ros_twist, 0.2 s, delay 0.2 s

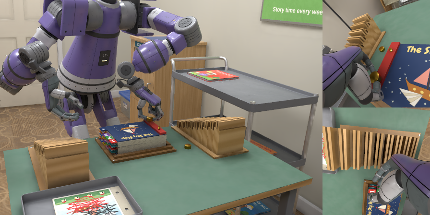R 364 -309 181, 64 65 -42, -29 -30 -91, 28, tips 15 26 125, 21 68 126, 4 69 125, -12 69 121. L 355 11 76, 0 1 -100, -81 -59 -1, 11, tips 16 -29 106, 18 -64 108, 7 -45 63, -10 -43 56. Base. Camera 1293 -787 538, -70 64 -31, 66 75 4

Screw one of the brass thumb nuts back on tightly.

right_twist: {linear: {x: 0.000, y: 0.000, z: 0.000}, angular: {x: 0.00, y: 0.00, z: 0.00}}
right_gripper: {position: 0.028}
right_thumb: {thumb_x: 0.000, thumb_y: 0.000, thumb_z: 0.000}
right_index: {index_x: 0.000, index_y: 0.000, index_z: 0.000}
right_middle: {middle_x: 0.000, middle_y: 0.000, middle_z: 0.000}
right_ring: {ring_x: 0.000, ring_y: 0.000, ring_z: 0.000}
left_twist: {linear: {x: 0.002, y: -0.004, z: 0.004}, angular: {x: 0.00, y: -0.04, z: -0.28}}
left_gripper: {position: 0.000}
left_thumb: {thumb_x: 0.000, thumb_y: 0.000, thumb_z: 0.000}
left_index: {index_x: 0.000, index_y: 0.000, index_z: 0.000}
left_middle: {middle_x: 0.000, middle_y: 0.000, middle_z: 0.000}
left_ring: {ring_x: 0.000, ring_y: 0.000, ring_z: 0.000}
cmd_vel: {linear: {x: 0.000, y: 0.000}, angular: {z: 0.00}}
